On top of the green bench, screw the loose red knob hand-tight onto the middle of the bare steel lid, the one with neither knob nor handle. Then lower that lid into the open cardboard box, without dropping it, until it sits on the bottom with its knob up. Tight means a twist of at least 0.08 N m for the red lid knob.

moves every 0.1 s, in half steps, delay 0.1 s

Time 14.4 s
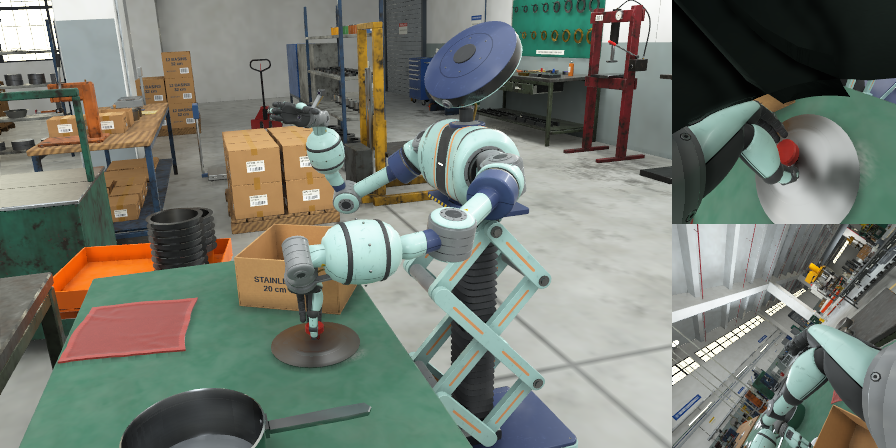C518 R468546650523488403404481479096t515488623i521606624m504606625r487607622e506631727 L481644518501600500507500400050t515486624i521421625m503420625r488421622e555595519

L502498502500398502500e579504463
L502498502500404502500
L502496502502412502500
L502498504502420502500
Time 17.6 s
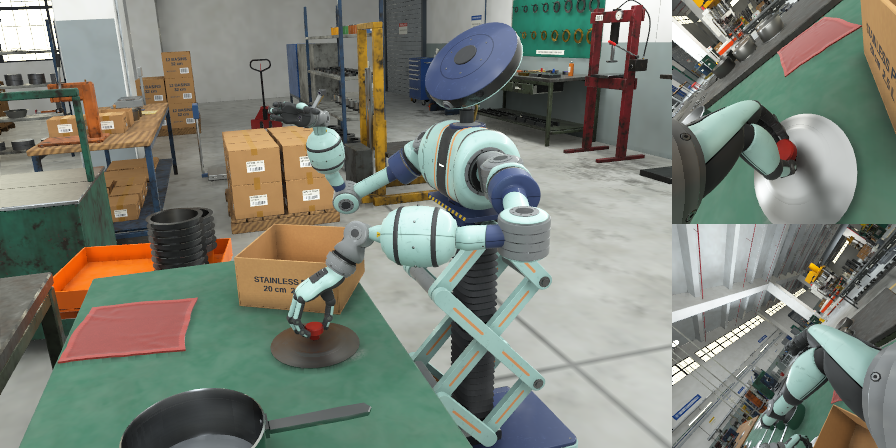C518 R468546650523488403404481479096t515488623i521606624m504606625r487607622e506631727 L480644519500600499597500526032t515476624i520429625m503428625r488433622e587592506

L502506500502570502500
L502506500500568500500t500482495
L502506502500568500500
L502506502502572500500e441516515
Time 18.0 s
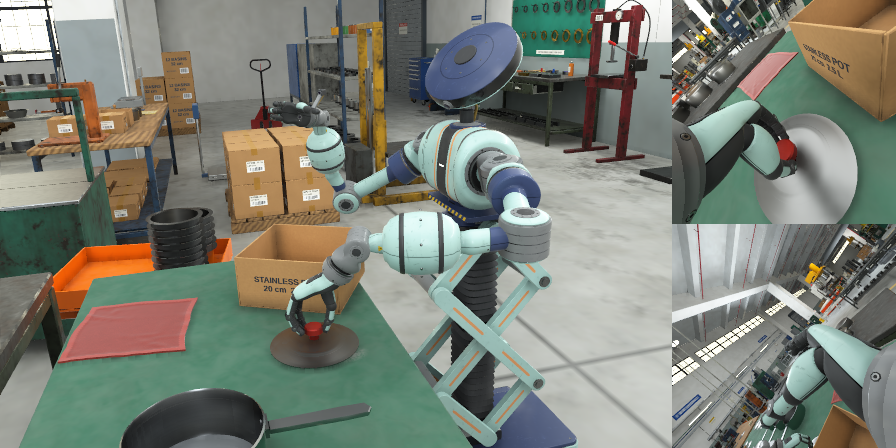C518 R468546650523488403404481479096t515488623i521606624m504606625r487607622e506631727 L481644518500600499595500468032t516476624i520429625m503428625r488433622e588593506

L502508500502574500500
L502508502500580498500e414512527
L504508502500588498500
L504508502500596498500
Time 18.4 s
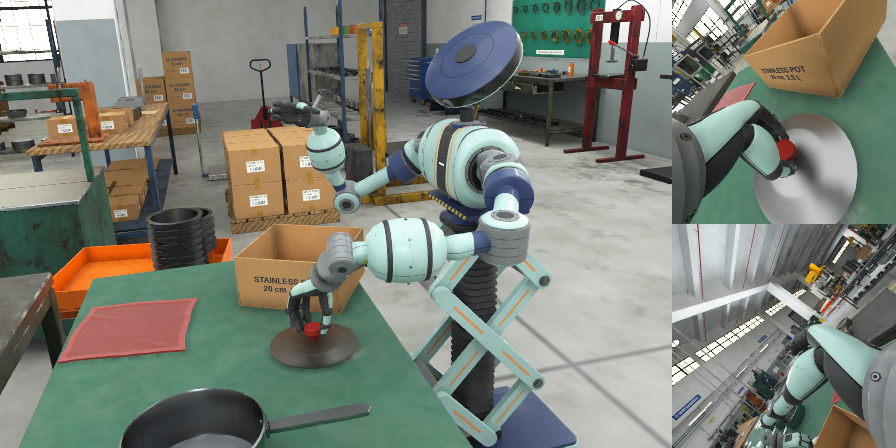C518 R469546650523488403404481479096t515488623i521606624m504606625r487607622e506631727 L481644518500600499563500422032t515476624i520429625m503428625r488433622e578594508

L504508502500598498500
L506510503500598498500t498482496
L509510507502582498500
L509508507502560498500t494483496
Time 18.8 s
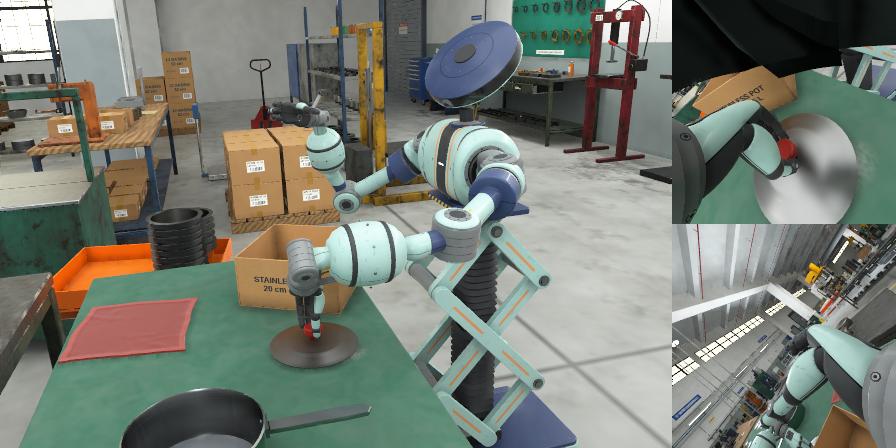C518 R468546650523488403404481479096t515488623i521606624m504606625r487607622e506631727 L481645518500600500498500400031t519475624i520429625m503429625r488433622e557595518

L507508507500536498500
L509508509t491485496m502507498
hold
hold
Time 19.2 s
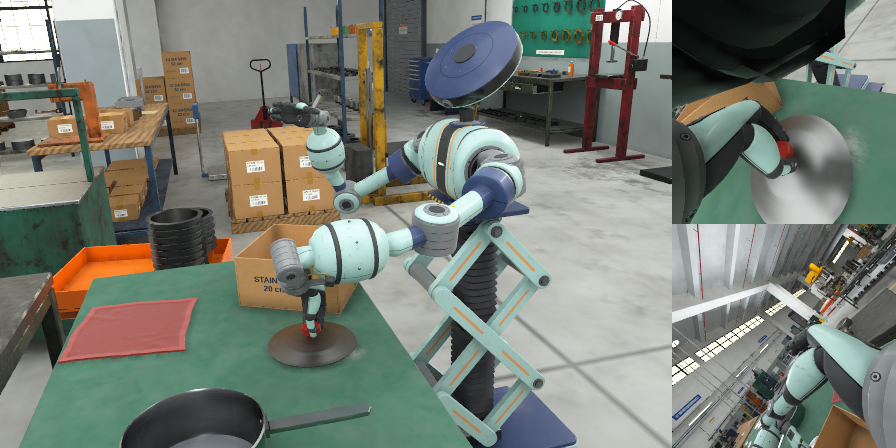C518 R468546650523488403404481479096t515488623i521606624m504606625r487607622e506631727 L481645518500600500477500403029t517473623i520432625m503427626r488433622e548594524

L507486507500498500500t494486496i501507498m501509497r500503499
L504462506500494500500
L504430506502490500500e475462518
L509406507502486500500t499488497i500501500m501509497e483456515
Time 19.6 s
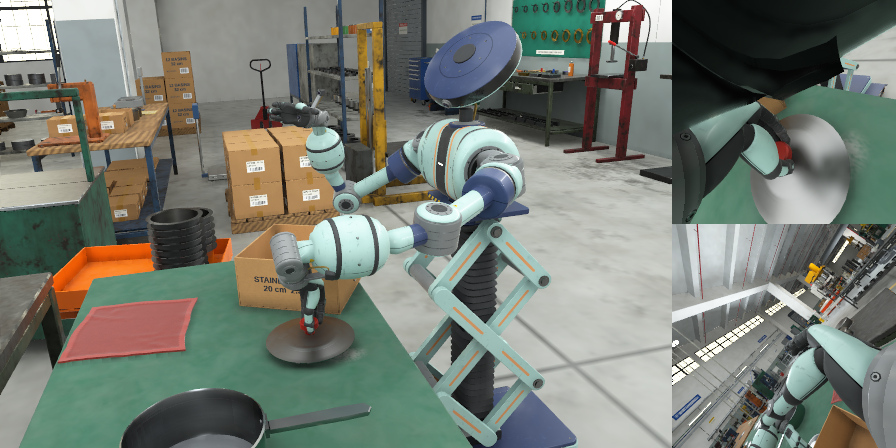C518 R468546649523488403404481479096t515488623i521606624m504606625r487607622e506631727 L481640518501600500480500402028t512474624i522435624m504427626r487432622e549593523

L509390507500482502500t500486496i499502500e481458512
L507392513500482500500t500485496e481458514
Re497502492 L504396524500478500500t501482496i499505499m500512497e485458513
L501402538500474500500e491462511
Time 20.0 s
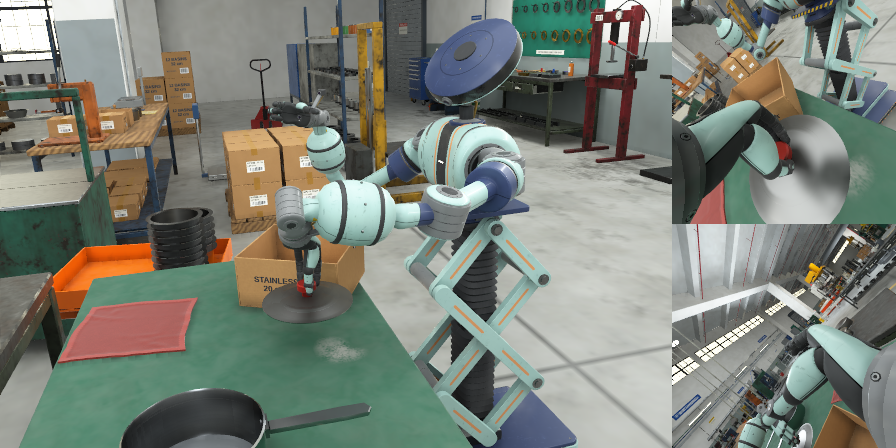C518 R468545649523488403404481479096t515488623i521606624m504606625r487607622e507630727 L481617519500600500493500400029t512474624i521434624m505427626r487432622e552583521

L499416558500470500500e495478506
L495422579500468502500e500480504
L494452595502468502500e500494502
L495478603502470500500e498502502
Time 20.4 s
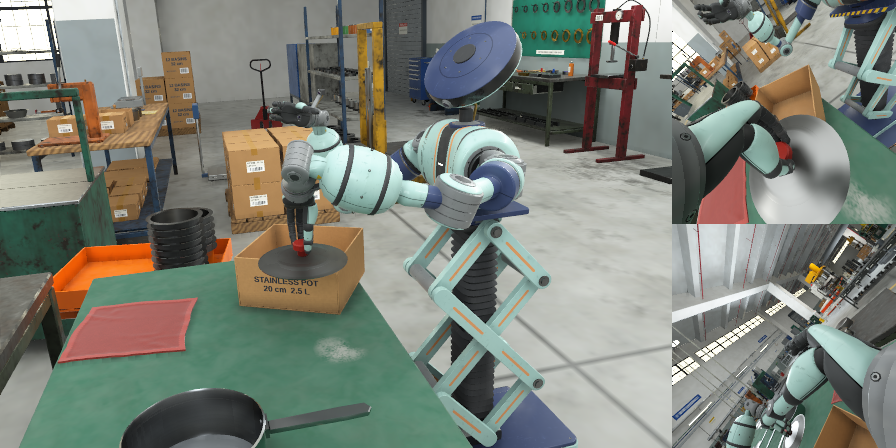C518 R468546649523488403404481479096t515488623i521606624m504606625r487607622e506631727 L479601533500600499515499401028t513474624i521435624m504427626r487432622e557577518

L491492607502472500500
L491504607500472500500
L491510609500472500500t501482495
L491506609502472502500e475500516
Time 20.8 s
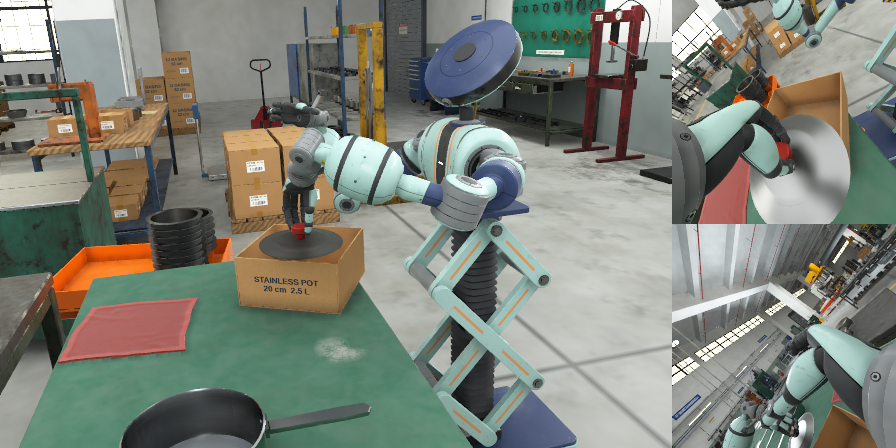C518 R468546649523488403404481479096t515488623i521606624m504606625r487607622e507631727 L477600553501600499534499406028t513474624i521435624m504427626r487432622e559578516

L491506609502472502500
L493506605500472502500
L492504599500476502500
L495504587502478500500
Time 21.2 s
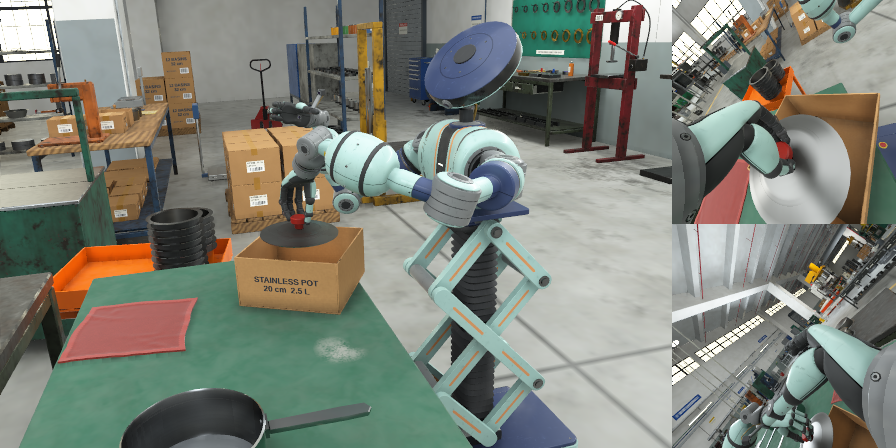C518 R468546649523488403404481479096t515488623i521606624m504606625r487607622e506631727 L474602579500600499555500416028t514474624i521435624m504427626r487433622e556576519

L498502566502482500500
L498500544500488500500
L500498524
hold
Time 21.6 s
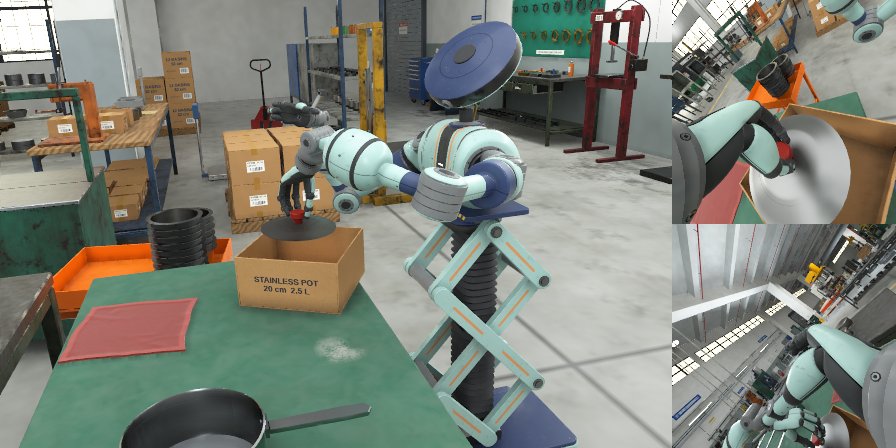C518 R468546649523488403404481479096t515488623i521606624m504606625r487607622e506631727 L473603592500600500564499423028t514474624i521435624m504427626r487433622e550575523

L504498500502500502500t502482495
hold
hold
L504496502
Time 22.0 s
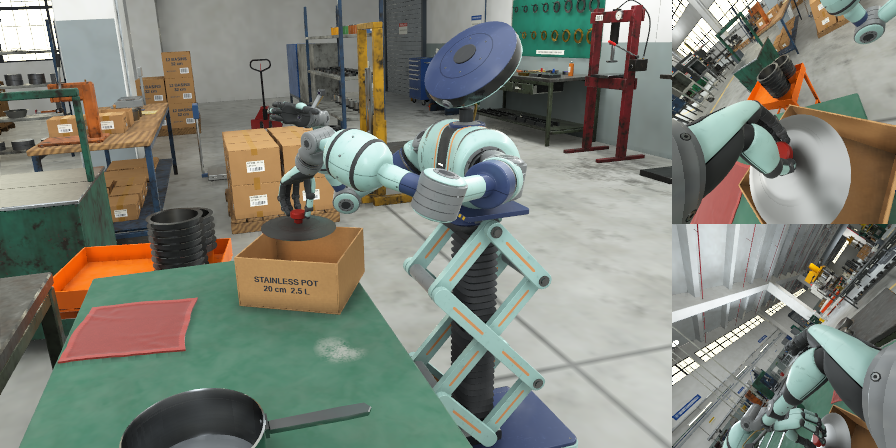C518 R468546649523488403404481479096t515488623i521606624m504606625r487607622e506631727 L473603592500600501564500423028t515474624i521435625m504428626r487433621e550575523

L504502502e485500511
L504520500e489508507
L504542498
L502566498
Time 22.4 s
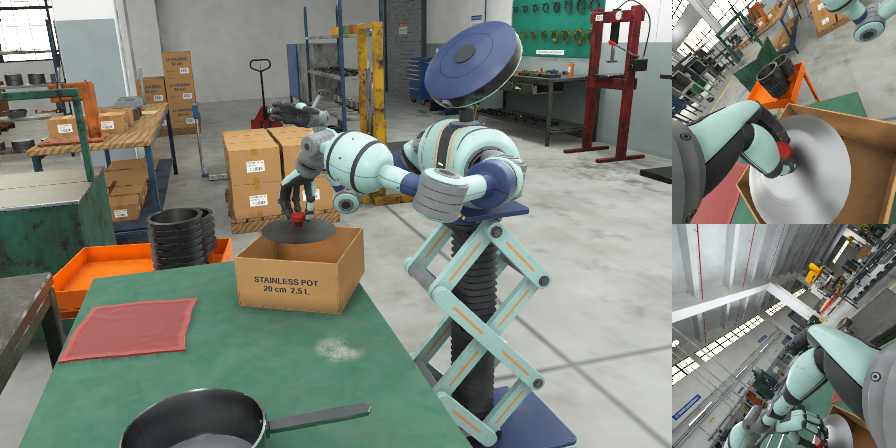C518 R468546650523488403404481479096t515488623i521606624m504606625r487607622e506631727 L473606592500600501564500423028t515474624i521435625m504428626r487433621e551575522

L502582500
L502594500
L504596500t499482495m501511496r501503499e490544505
L504588502
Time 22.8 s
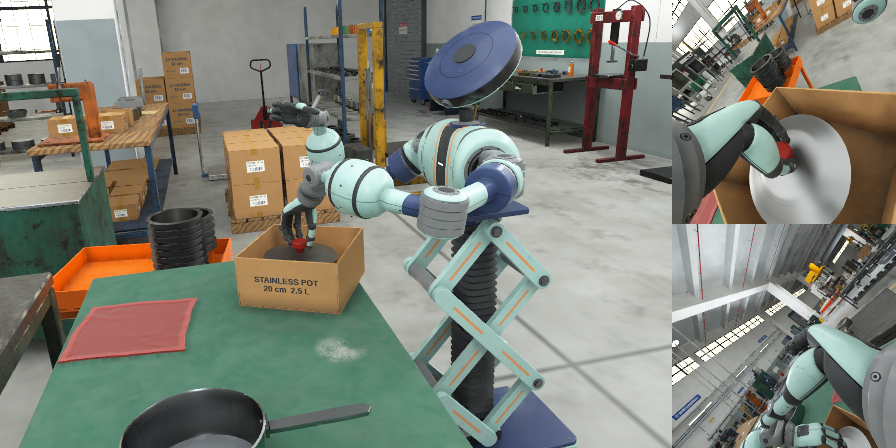C518 R468546649523488403404481479096t515488623i521606624m504606625r487607622e506631727 L473625591500600501564500423028t515474624i521435625m504428626r487433621e552583521

L504576502
L504558502
L502540500
L502526500
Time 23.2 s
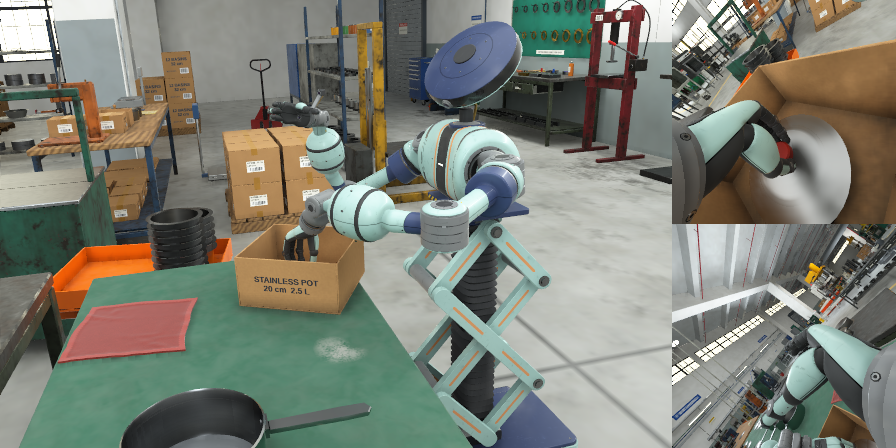C518 R468546649523488403404481479096t515488623i521606624m504606625r487607622e506631727 L473641591500600501564501423028t515474624i521435625m504428626r488433621e553591520

L504518502498500500500
hold
hold
hold
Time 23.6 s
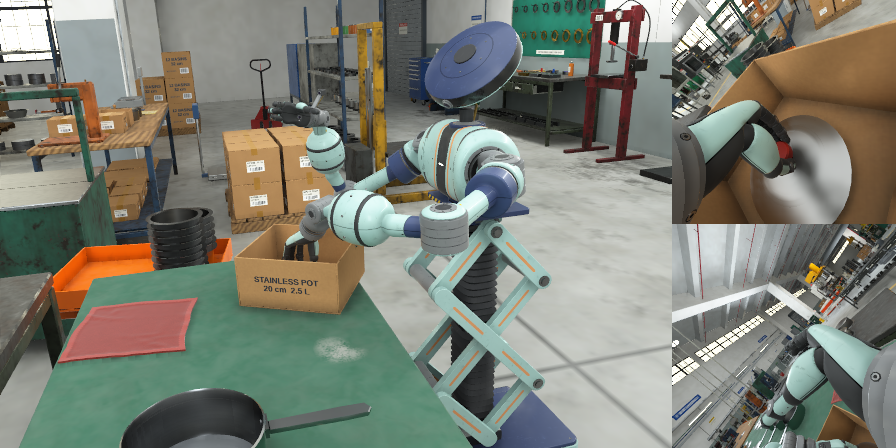C518 R468546650523488403404481479096t515488623i521606624m504606625r487607622e506631727 L473644591500600500564500423028t515474624i521434625m504427626r488433621e552592520

Lt499488497i500503499m500508497r500502499
Lt500496499i500501500m500503499r500501500
L504500502t500501500i500499500m500499500r500499500
L504498502
Lt500501500i500499500m500499500r500499500
L504496502i500499500m500499500r500499500
L504494502t500503500i500496500m500497500r500496500
L502492500t500508500i500491500m500494500r501491500
L502480500t500511500i500488500m500491499r500487500
